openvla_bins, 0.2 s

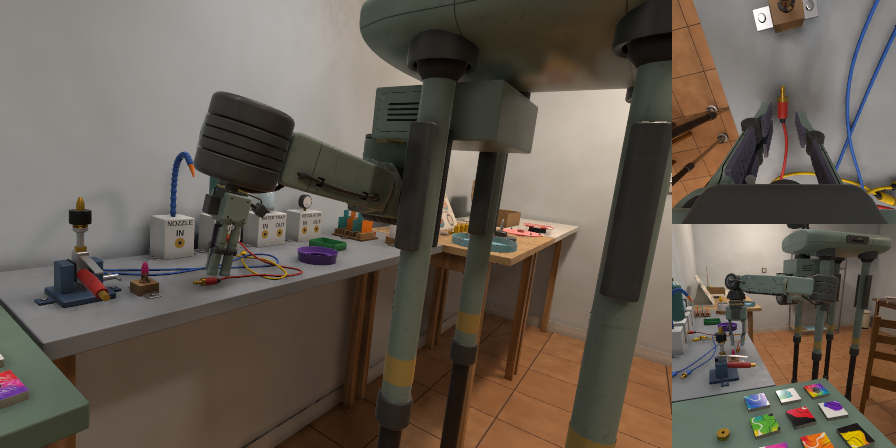R -244 82 793, -23 97 3, -63 -17 76, 30. Base. Camera 259, 9 -99 -14

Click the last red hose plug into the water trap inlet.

127 137 129 128 128 128 63 128 128 128
